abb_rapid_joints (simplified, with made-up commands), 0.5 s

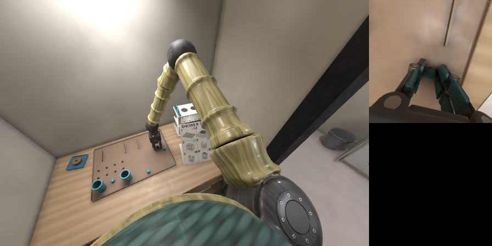R joints 113 15 15 100 -56 -24 64, 717 -215 27, 0 0 -100, -30 -95 0, 33. Torso joints 775. Base. Head -36 43. Camera 117 -49 828, 59 -42 -68, -58 -81 0
MoveAbsJ [113.3,14.8,14.9,100.1,-56.4,-23.9,64.0], v10, fine, tool0;
g_MoveTo 32.5;
Set_torso [774.6];
Set_base [0.0,0.0,0.0];
Set_head [-35.6,43.2];

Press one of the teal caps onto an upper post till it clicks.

MoveAbsJ [113.3,14.8,15.0,100.1,-56.4,-24.0,63.9], v10, fine, tool0;
g_MoveTo 0.0;
Set_head [-35.5,43.1];
